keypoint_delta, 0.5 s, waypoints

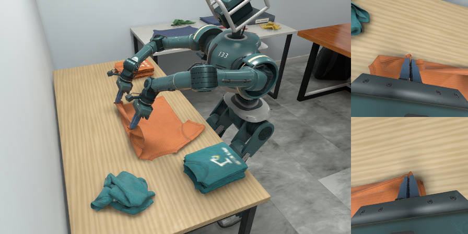R -311 778 1270, -40 91 -14, -37 -2 93, 4. L -191 736 988, -46 87 -17, -34 0 94, 4. Base. Camera 1619, 0 57 82, 100 0 0

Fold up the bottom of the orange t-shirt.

R539518515474484486470484494 L541524533496492468500492480 B500500500
